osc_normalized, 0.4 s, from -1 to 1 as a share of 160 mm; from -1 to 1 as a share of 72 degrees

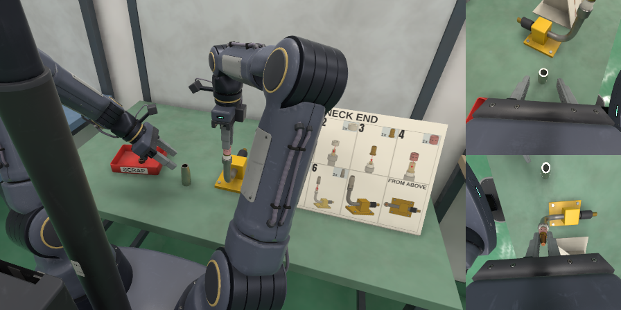R 431 -52 200, 0 0 -100, 100 0 0, 14. L 436 124 102, 28 -63 -73, -91 -41 0, 56. Base. Camera -227 -261 662, 78 23 -59, 29 -96 1

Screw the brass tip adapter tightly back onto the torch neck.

[0.001, -0.001, -0.001, 0.007, 0.002, -0.471, 0.87, 0.000, 0.000, 0.000, 0.000, 0.000, 0.000, -0.02, 0.000, 0.000, 0.000]
